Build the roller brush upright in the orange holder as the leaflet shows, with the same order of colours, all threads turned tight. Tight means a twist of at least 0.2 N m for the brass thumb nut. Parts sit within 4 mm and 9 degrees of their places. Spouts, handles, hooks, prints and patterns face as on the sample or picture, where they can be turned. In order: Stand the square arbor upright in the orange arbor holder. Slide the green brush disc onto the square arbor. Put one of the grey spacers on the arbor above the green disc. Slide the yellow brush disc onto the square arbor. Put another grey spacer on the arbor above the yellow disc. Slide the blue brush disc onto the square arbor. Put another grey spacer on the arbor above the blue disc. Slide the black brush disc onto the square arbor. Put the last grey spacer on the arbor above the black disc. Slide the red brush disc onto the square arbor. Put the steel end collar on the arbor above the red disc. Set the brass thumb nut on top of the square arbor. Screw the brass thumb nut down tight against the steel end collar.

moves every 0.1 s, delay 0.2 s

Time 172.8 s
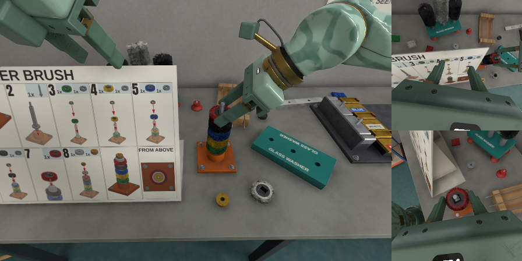C546 R513565323439578514523501597075e610527282 L462532316515585551596501470055e386499265 E500546

R512482497 L455499499
R517474497 L451499498e472527476
R516470500500499500500 L450500498500500500500e475527475
R500471513500497499500 L450500499e478527475
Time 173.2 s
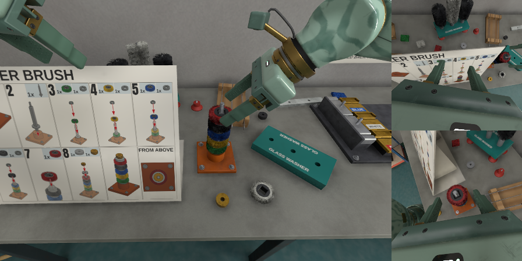C546 R517560322439578514523501597075e612526280 L447532316516585551595500470055e378505258 E500546

R483473526500496498497 L453500499e483525479
R472477533500496497500 L463501501
R470479535500496498500 L476500501
R470481535500496498500 L488499499
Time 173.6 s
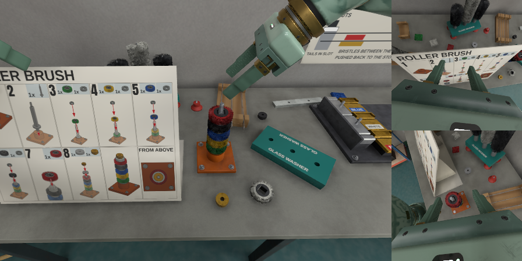C546 R515548330440579511519501598072e608520282 L426532316516585551595500470055e368517248 E500546

R469484535501497498500 L495499499
R467499531501496498500
R467517524501496498500
R471534516501497498500
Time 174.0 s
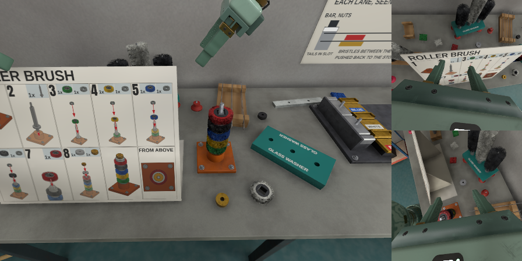C546 R500542347442581506511501599072e582514295 L421532316515585551596500470055e366520245 E500546

R476543508501498498500
R478547504501497499500
R479547503500497499500
R479547503500498499500
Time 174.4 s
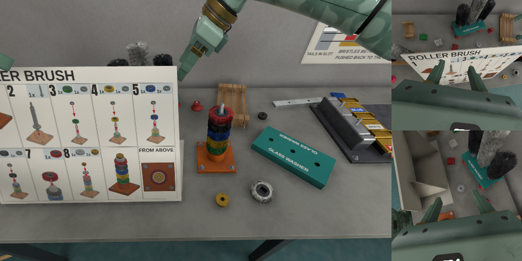C546 R489559351444583503506500600072e570522299 L421532316515585551596500470055e366520245 E500546

R479547503500498498500
R480546502500497498500
R481543502501497499500
R486533502
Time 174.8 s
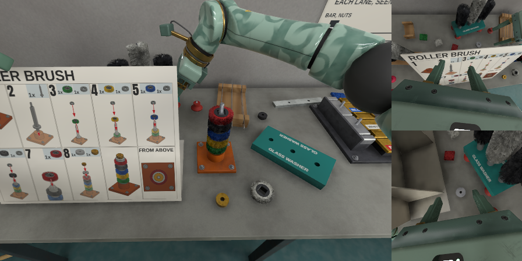C546 R481577353446584500502501600072e563530301 L421532316515585551596500471055e366520245 E500546

R491521501500499499500
R496510501
R498504500
hold
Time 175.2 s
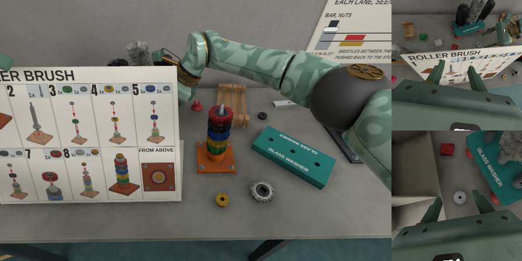C546 R475590353447585499499501600072e554538302 L421532316515585551596500470055e366520245 E500546

hold
hold
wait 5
Re501494500
Re500487499
